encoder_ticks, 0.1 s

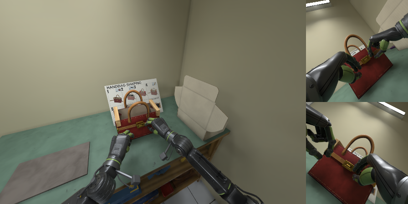R joints 22 26 -33 109 27 -17 8, 547 -29 942, 66 52 -55, 43 34 84, 6, tips 15 36 124, 24 57 125, 7 57 125, -10 40 66, -22 39 59. L joints 19 35 -51 131 -35 -55 65, 472 68 937, 77 -20 -61, -59 14 -79, 6, tips 15 -36 124, 24 -57 125, 6 -57 125, -10 -40 66, -22 -39 59. Torso joints 378. Base. Camera 111 -9 1370, 85 -9 -52, -11 -99 0
2295,2348,1669,3289,2359,1858,2136,6,15,36,124,24,57,125,7,57,125,-10,40,66,-22,39,59,2265,2444,1463,3542,1648,1420,2787,6,15,-36,124,24,-57,125,6,-57,125,-10,-40,66,-22,-39,59,378,0,0,2048

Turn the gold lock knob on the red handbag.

2308,2349,1654,3267,2369,1890,2131,7,15,36,124,23,57,126,6,57,125,-10,40,66,-21,39,59,2265,2441,1462,3543,1646,1416,2785,6,15,-36,124,24,-57,125,6,-57,125,-10,-40,66,-21,-39,60,378,0,0,2048
